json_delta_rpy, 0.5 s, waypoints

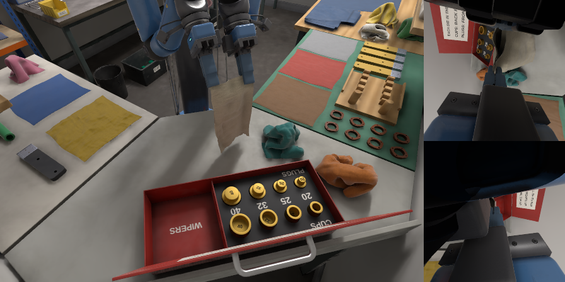R 519 -96 285, 67 4 -74, 74 0 67, 2. L 521 0 268, 67 -2 -74, -74 0 -67, 5. Base. Camera 969 -246 625, -61 19 -77, 33 95 -2

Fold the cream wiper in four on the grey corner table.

{"right": {"position": {"x": 71.9, "y": 24.8, "z": 68.9}, "rotation": {"roll": -0.2, "pitch": -4.0, "yaw": 5.1}, "grip": 0.00}, "left": {"position": {"x": 61.4, "y": 23.6, "z": 67.5}, "rotation": {"roll": -0.2, "pitch": -4.1, "yaw": 5.2}, "grip": 0.00}, "base": {"forward": 0.1, "left": 0.0, "turn_left": 0.0}}
